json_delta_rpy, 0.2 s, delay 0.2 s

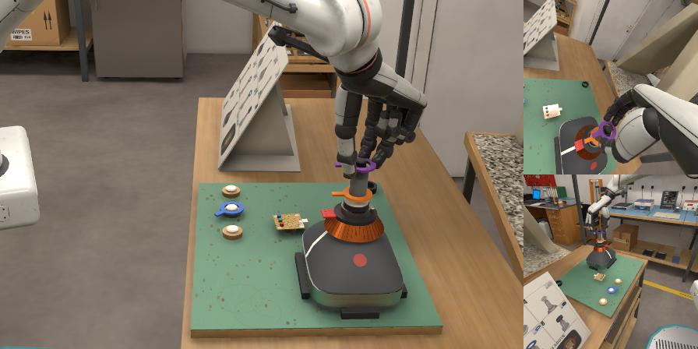R 676 -357 248, -2 3 -100, 89 46 0, 37, tips 21 36 176, 34 94 178, 9 95 177, -15 61 79, -31 59 72. Base. Camera 173 -1197 720, 33 82 -46, 93 -35 3

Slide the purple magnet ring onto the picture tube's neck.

{"arm": {"position": {"x": -0.2, "y": -0.7, "z": -17.5}, "grip": 0.16}}
